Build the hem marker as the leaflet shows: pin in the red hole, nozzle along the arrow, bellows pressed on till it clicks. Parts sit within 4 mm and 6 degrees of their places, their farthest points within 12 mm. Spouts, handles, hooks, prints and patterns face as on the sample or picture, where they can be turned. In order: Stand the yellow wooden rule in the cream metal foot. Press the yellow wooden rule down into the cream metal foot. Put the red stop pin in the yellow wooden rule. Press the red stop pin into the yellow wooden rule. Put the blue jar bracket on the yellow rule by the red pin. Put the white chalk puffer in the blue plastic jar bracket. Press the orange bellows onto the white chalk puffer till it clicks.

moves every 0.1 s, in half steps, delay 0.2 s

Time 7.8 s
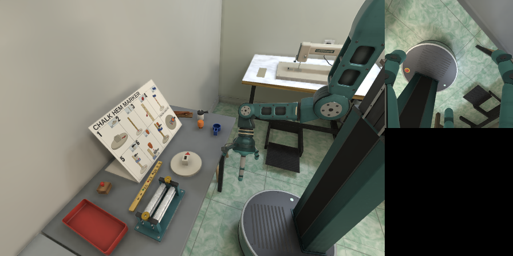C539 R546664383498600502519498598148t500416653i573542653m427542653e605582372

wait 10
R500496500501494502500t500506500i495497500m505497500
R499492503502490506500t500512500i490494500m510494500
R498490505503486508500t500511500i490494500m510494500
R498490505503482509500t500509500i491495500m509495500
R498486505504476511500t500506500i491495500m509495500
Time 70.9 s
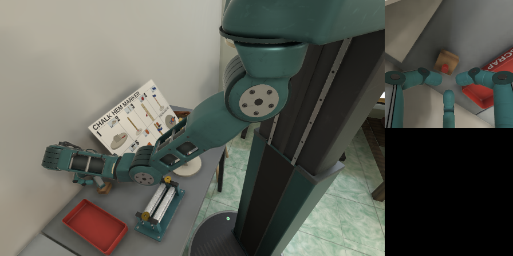C539 R399652354495600501481501402025t500479637i518510637m482510637e464598329

R504504507
hold
hold
R500508500
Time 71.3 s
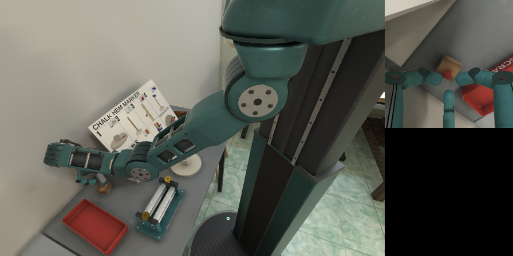C539 R400653356500600500485500401025t500479637i518510637m482510637e463597331

R498516501502500499500
R498528501
R498532501
R500530500
R500522500
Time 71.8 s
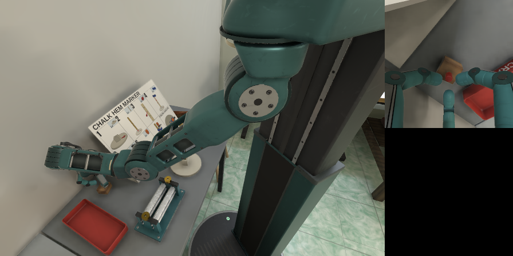C539 R400657356500600501485501401025t500479637i518510637m482510637e462596331

R500512500
hold
hold
hold
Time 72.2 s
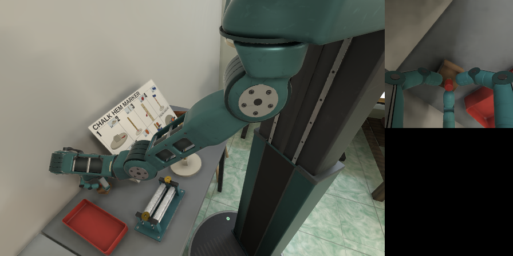C539 R400661356500600501485501401025t500479637i518510637m482510637e462595331

Rt500505500i495497500m504497500
hold
Rt500505500m505497500
Rt500504500i495497500m505497500
Rt500504500i495497500m505497500
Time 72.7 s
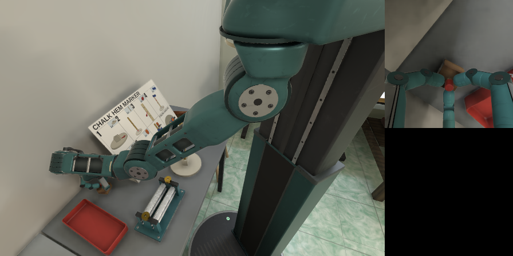C539 R400661356500600501485501401015t500484637i514508637m486508637e462595331

Rt500504500i495497500m505497500
Rt500501499i498499498m502499498
Rt500502497i495497495m505497495
R500496500t500503496
R500486500
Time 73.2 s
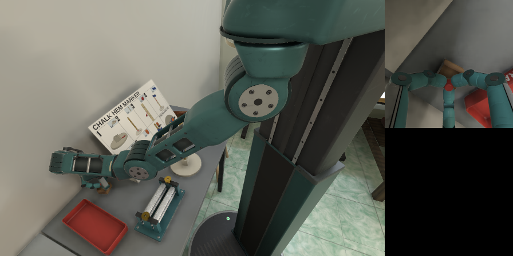C539 R400661356500600501485501401010t500487637i511507638m489507637e462595331

R500472500
R500460500
R501450498499500502500
R504444495501504504500
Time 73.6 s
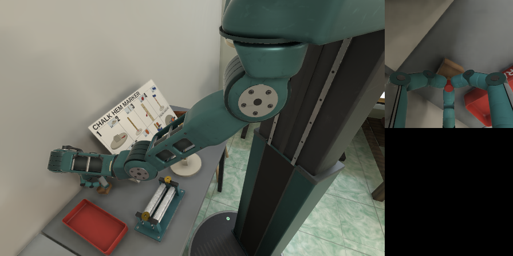C539 R400657356500600501485501401009t500487636i511506636m489506636e462596331

R510444488503508511500
R517452478505514520500
R528464473505518526500
R534474474505522528500
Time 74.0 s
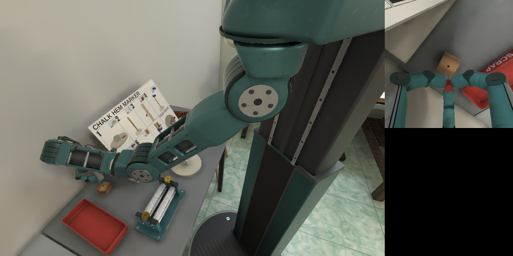C539 R401646355494600502481501402009t500487636i511506636m489506636e467600329

R534482480502524530500
R534488489500524531500
R535494495500524531500
R535496501498524529500
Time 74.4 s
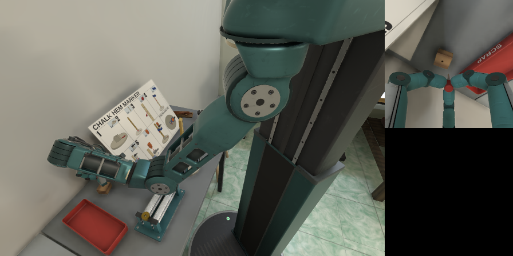C539 R407640350474596508466498406009t500487636i511506636m489506636e478610326

R532498503496524528500
R532498505494524529500
R534498503492526529500
R537496502492524529500
